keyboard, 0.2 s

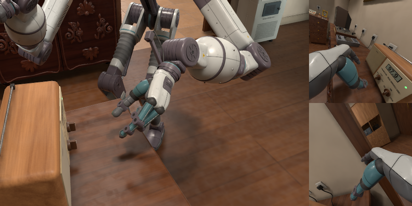R -492 395 765, 13 39 -91, -97 -12 -19, 119, tips 21 -14 152, 30 130 154, 6 130 155. L -69 513 602, -77 58 -28, -29 8 95, 44, tips 21 -13 153, 22 -102 155, 9 -54 92. Camera 1364, 1 60 80, 100 -2 0

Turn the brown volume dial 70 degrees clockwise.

esc
